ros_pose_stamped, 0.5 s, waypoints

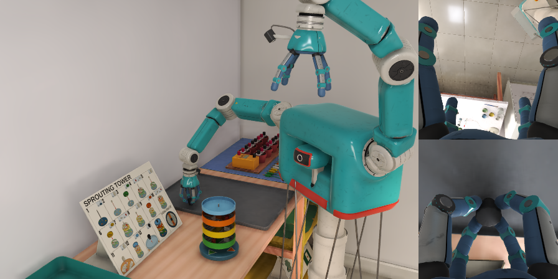R 366 -527 36, 0 -1 -100, 3 100 -1, 23, tips 0 -19 122, 19 0 122, 0 18 122, -17 0 122. L 394 335 715, 9 0 -100, 0 -100 0, 126, tips 0 73 123, 73 0 123, 0 -73 123, -73 0 123. Base. Camera 974 1163 916, -37 -88 -31, -92 39 -2
right_pose: {position: {x: 0.3660, y: -0.5270, z: 0.0356}, orientation: {x: -0.013, y: -1.000, z: 0.003, w: 0.001}}
right_gripper: {position: 0.0233}
right_thumb: {thumb_x: 0.0000, thumb_y: -0.0191, thumb_z: 0.1220}
right_index: {index_x: 0.0194, index_y: 0.0000, index_z: 0.1222}
right_middle: {middle_x: 0.0000, middle_y: 0.0177, middle_z: 0.1224}
right_ring: {ring_x: -0.0173, ring_y: 0.0000, ring_z: 0.1225}
left_pose: {position: {x: 0.3941, y: 0.3346, z: 0.7152}, orientation: {x: -0.999, y: 0.000, z: -0.046, w: 0.000}}
left_gripper: {position: 0.1261}
left_thumb: {thumb_x: 0.0000, thumb_y: 0.0727, thumb_z: 0.1231}
left_index: {index_x: 0.0728, index_y: 0.0000, index_z: 0.1231}
left_middle: {middle_x: 0.0000, middle_y: -0.0728, middle_z: 0.1231}
left_ring: {ring_x: -0.0728, ring_y: 0.0000, ring_z: 0.1231}
base: {forward: 0.0000, left: 0.0000, turn_left: 0.000}

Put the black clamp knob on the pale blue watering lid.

right_pose: {position: {x: 0.3693, y: -0.4765, z: 0.1058}, orientation: {x: 0.078, y: -0.997, z: 0.004, w: 0.001}}
right_gripper: {position: 0.0086}
right_thumb: {thumb_x: 0.0000, thumb_y: -0.0052, thumb_z: 0.1148}
right_index: {index_x: -0.0020, index_y: 0.0000, index_z: 0.1106}
right_middle: {middle_x: 0.0000, middle_y: -0.0036, middle_z: 0.1100}
right_ring: {ring_x: 0.0040, ring_y: 0.0000, ring_z: 0.1101}
left_pose: {position: {x: 0.3938, y: 0.3349, z: 0.7153}, orientation: {x: -0.999, y: 0.000, z: -0.046, w: 0.000}}
base: {forward: 0.0002, left: 0.0000, turn_left: 0.000}
